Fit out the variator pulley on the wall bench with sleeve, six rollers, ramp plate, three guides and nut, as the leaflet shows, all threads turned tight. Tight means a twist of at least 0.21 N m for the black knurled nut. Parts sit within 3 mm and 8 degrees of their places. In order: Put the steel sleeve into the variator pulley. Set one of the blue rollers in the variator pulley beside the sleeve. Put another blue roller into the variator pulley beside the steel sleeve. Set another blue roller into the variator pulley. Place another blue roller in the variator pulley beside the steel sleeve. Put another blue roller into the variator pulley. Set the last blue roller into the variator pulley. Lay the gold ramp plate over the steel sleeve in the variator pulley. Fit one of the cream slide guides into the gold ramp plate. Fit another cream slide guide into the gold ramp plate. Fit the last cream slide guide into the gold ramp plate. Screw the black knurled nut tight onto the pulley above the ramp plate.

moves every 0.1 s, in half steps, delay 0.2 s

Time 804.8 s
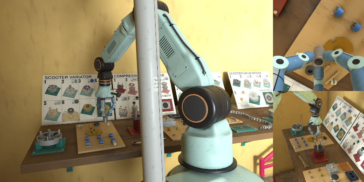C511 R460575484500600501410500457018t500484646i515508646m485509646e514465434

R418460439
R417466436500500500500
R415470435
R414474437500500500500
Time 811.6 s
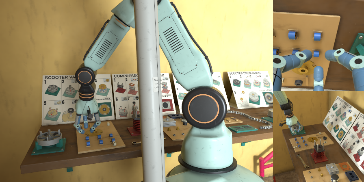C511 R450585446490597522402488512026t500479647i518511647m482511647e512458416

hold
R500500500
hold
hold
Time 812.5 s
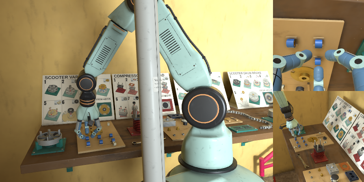C511 R450589446492597523402488515026t500479647i518511647m482511647e508461418

R500522500
R500514500
R500508500
hold
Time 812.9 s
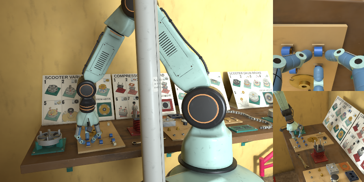C511 R450595446492597523402488517026t500479647i518511647m482511647e505463419

hold
Rt500506500i496497500m504497500
hold
Rt500506500i496497500m505497500
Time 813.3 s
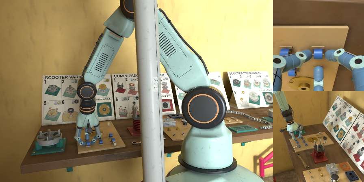C511 R450596446492597523402488517024t500480647i517510647m482510647e504464419

Rt500504500i495497500m505497500
Rt500503498i496498498m503499498
Rt500505497i493496496m506497497
Rt500505497i494495496m504498497
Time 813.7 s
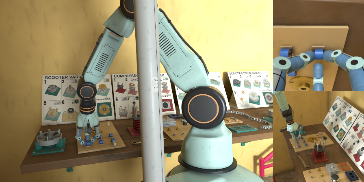C511 R450595446492597523402488517014t500485647i514509647m488507646e504463419

Rt500506498i494494497m504497498
hold
Ri495493497
Rm501500500
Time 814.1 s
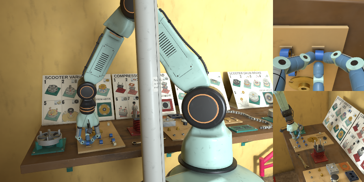C511 R450596446492597523402488517009t500486646i512509646m492504643e504464419

R500498500
R500486500
R498472499
R492448498499488497500
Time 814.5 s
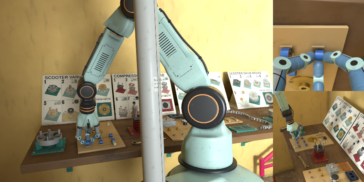C511 R450594446492597523402488517008t500486647i512509646m493504643e505463419

R485432498497474494500
R475436495494456490500
R465450493494440487500i496492497
R460464493494434487500
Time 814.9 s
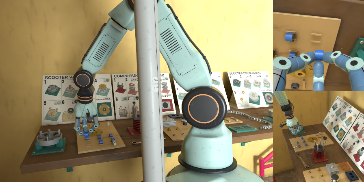C511 R447582445492598519400492499008t500486647i512509646m493504643e511458416

R460474493493434489500
R460478493493432492500
R460480493492432493500
R458482492492432493500
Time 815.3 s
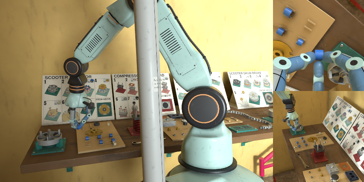C511 R438575443493599511413499451008t500486647i513508647m493504643e509460417

R460486493493432496500
R460486493492432498500
R462488494492432498500
R462488494493432500500
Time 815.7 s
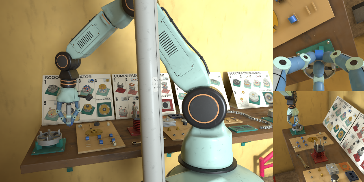C511 R429572441493600501448497415008t500486647i513508647m493504643e504463418

R460490493492432502500
R460492493493434505500
R460494493493432505500
R462498494492432507500
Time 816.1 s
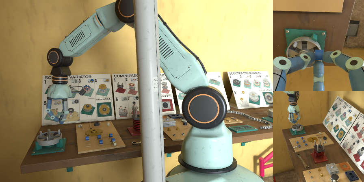C511 R421569440494599492496492400008t500486647i513508647m493504643e499468420

R460502493491432508500
R460506493491434511500
R462514494493436512500
R468532495493444512500
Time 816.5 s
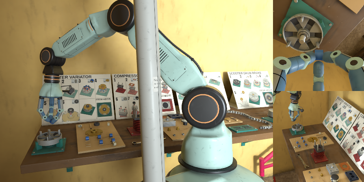C511 R412569438494598482546487412008t500486647i513508647m493504643e492475422

R472550496494456510500
R485554498497474505500
R495546501499490502500
R500526500
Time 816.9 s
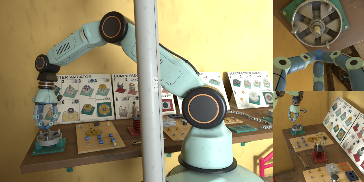C511 R406579437495597477573487433008t500486647i513508647m493504643e485484425

R500514500
R500504500
hold
hold
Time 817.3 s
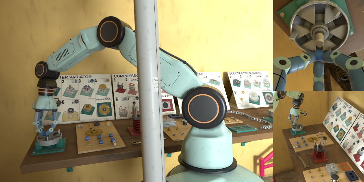C511 R406583437495597476573488433008t500486647i513508647m493504643e484485425

R500510500
R502520501
R502522501
R500518500
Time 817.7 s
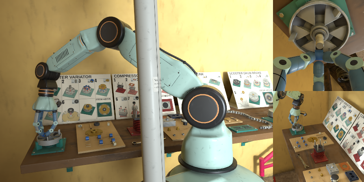C511 R406585437495597477573488433008t500486647i513508647m493504643e484486425

R500514500
R500510500
hold
hold
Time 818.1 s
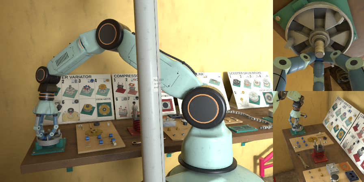C511 R406588437495597477573488433008t500486647i513508647m493504643e483487426

hold
Rt500503499i498496499
Rt500499500i499500500
Rt500498500i502501500m498501500
Rt500496499i504502499m496502500
Rt500495499i505502499m494504501
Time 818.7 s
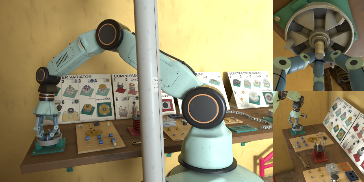C511 R406588437495597477573488433010t500485647i513509647m493504643e483487426

Rt500496500m493504502
Ri501500500m494504502
Rm495502502
hold
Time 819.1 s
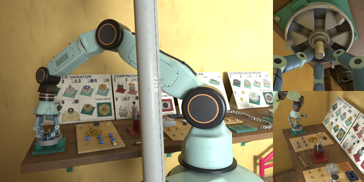C511 R406588437495597477573488433021t500480647i518511646m487508645e483487426

Rm498501501
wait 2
R500486500
R500468500500502500500
R503442502500506500500
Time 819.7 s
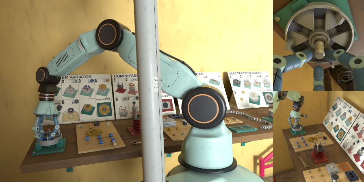C511 R406588437495597477573488433024t500479647i517510646m483510646e483487426

R510426503502514497500
R520434509504536493500
R532454516508558491500i501500500m499501500
R537474519509568489500
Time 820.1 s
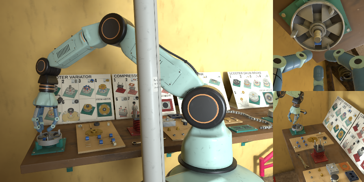C511 R408575438494597478566488426024t500479647i517510646m483510646e488479424

R539486520509570489500
R539494520508570491500
R539496520507570492500
R537500519508570493500
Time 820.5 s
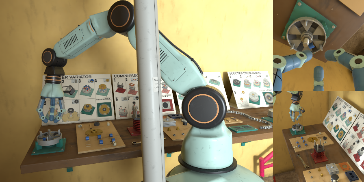C511 R416570442493599488521489403025t500479647i518510646m482511646e496471422

R537502519509572496500
R537504519508572498500
R539506520507570500500
R539508520508570502500
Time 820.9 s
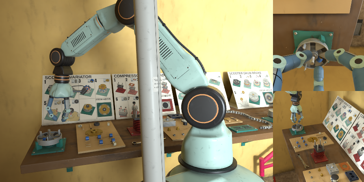C511 R424570447492600498467495406025t500479647i518510646m482511646e502466421

R539508520507572504500
R537510519506572506500
R537514519508570507500
R540518519507570508500
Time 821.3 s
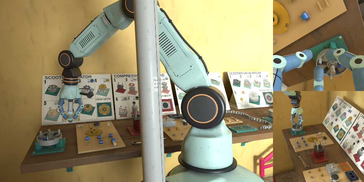C511 R433571452491599507424498435025t500479647i518510646m482511646e507462420

R540522519507570511500
R537534519507570511500
R534544517506564513500
R523548513504546509500
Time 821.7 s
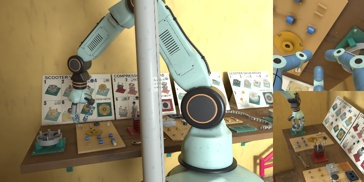C511 R441576456491598517402494483025t500479647i518510646m482511646e511460420

R512544507501524505500
R505532503501510503500
R502516501
hold
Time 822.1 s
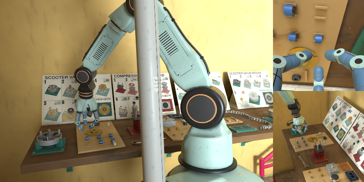C511 R446586459491597522401488511025t500479647i518510646m482511646e508462422

R500500500
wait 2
R500510500500504500500
R499520502500506500500
R497526501500508500500
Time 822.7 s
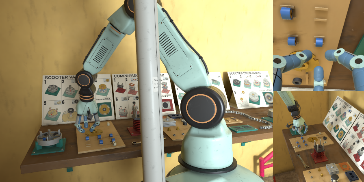C511 R446587459491597522402488512025t500479647i518510646m482511646e507463422

R497530501500508500500
R500526500
R500522500
R500514500
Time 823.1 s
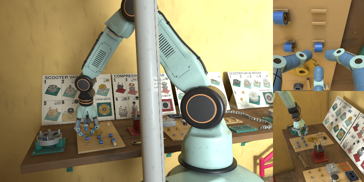C511 R445593459492597523402488518025t500479647i518510646m482511646e504466424

R500508500
hold
hold
hold
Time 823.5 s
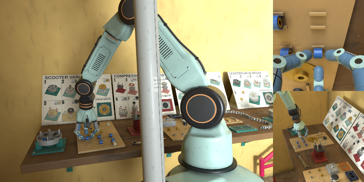C511 R446596459492597523402488518025t500479647i518510646m482511646e502467425

Rt500506500i496498500m504498500
hold
Rt500506499i496498500m504498500
Rt500504500i496498500m504497500
Rt500501500i500499500m504497500
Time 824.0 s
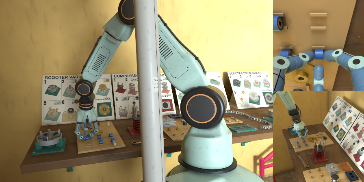C511 R446596459492597523402488517017t500485647i515509647m485509646e502467425

Rt500503498i496497497m503498498
Rt500506497i493495496m505497497
hold
Rt500506498
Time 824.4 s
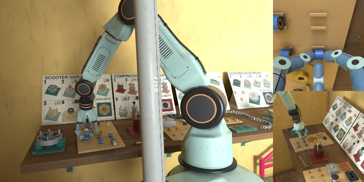C511 R446596459492597523402488517012t500486646i513509646m490506645e502467425

Ri495494497
hold
Ri495493497
hold
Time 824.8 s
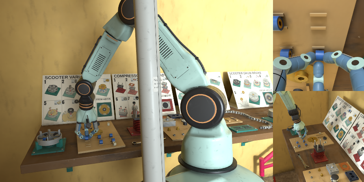C511 R446596459492597523402488517009t500487646i513509646m492504644e502467425

R500492500
R500478500
R494456499501496498500
R484434495499486497500
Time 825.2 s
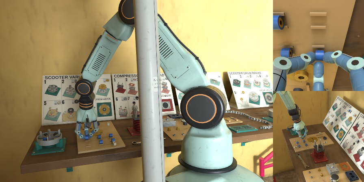C511 R446593459492597523402488517009t500487647i513509646m492504644e504466424

R469426489496468495500
R450434483494450494500
R436448479494438494500
R428460477493432496500
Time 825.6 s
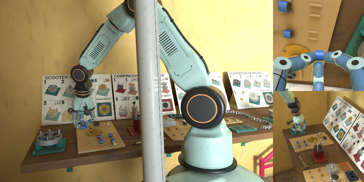C511 R439579456490598519401491495009t500487647i513509646m492504644e508462421

R431470476494432499500
R431474476496430500500
R430480478497430501500
R430484478498430503500i496492497
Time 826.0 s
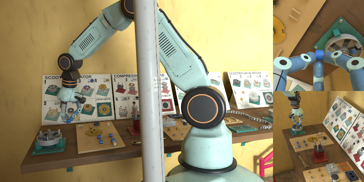C511 R423571451485599508416492447009t500487647i513509646m492504644e503465420

R431492476499430506500
R431502476499430509500
R438518480501438510500
R451542485500452507500
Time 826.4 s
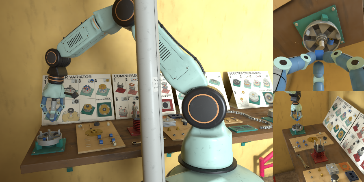C511 R408570446480598498454489412009t500487647i513508646m492504644e495471421

R468554491501468505500
R487554495501486503500
R498540499
R502524501
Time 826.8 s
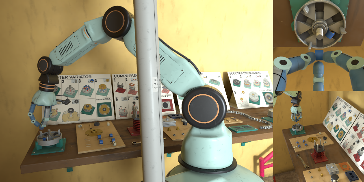C511 R400580443478597493478488403009t500487647i514508646m492504644e488479423

R500510500
hold
R500500500
hold
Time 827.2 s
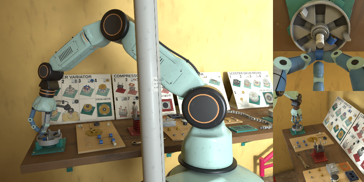C511 R400583443477597493478488403009t500487647i514508646m492504644e487480423

hold
R500510500
R500518500
R500522500
R500518500
R500514500
